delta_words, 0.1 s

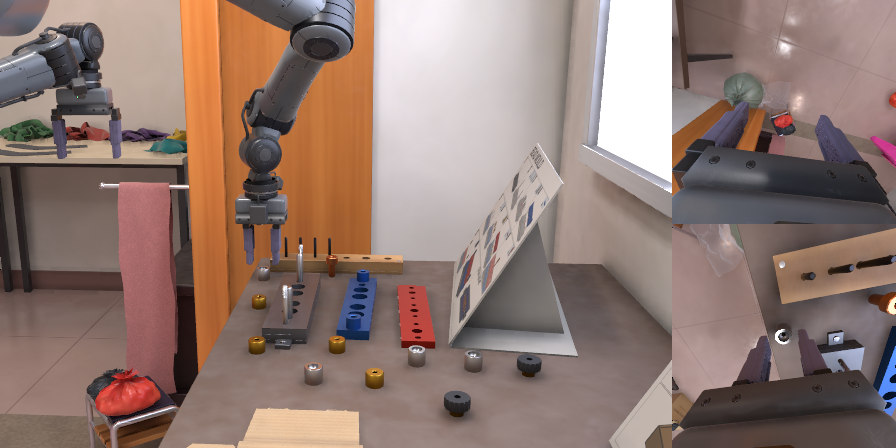R -143 419 1366, 0 100 1, 100 0 -6, 40. L -481 217 1406, 0 100 0, -100 0 -5, 94. Base. Camera 466, 0 25 97, 100 0 0

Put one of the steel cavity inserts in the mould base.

R down 5 L right 0 B500500500
